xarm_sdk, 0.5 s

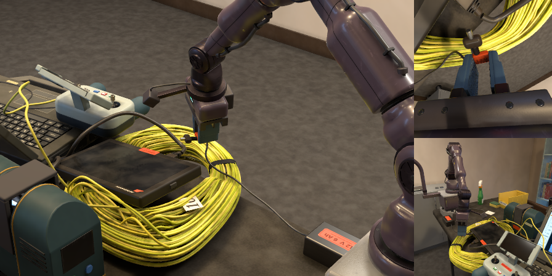R 492 -146 109, 16 -19 -97, 84 -49 24, 19. Camera -229 692 745, 56 -65 -51, -75 -66 2
arm.set_servo_cartesian([491.6, -145.6, 109.4, 166.3, 4.7, 58.9])
arm.set_gripper_position(172)

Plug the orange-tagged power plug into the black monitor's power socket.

arm.set_servo_cartesian([489.1, -141.5, 95.8, 160.5, 7.7, 77.0])
arm.set_gripper_position(0)
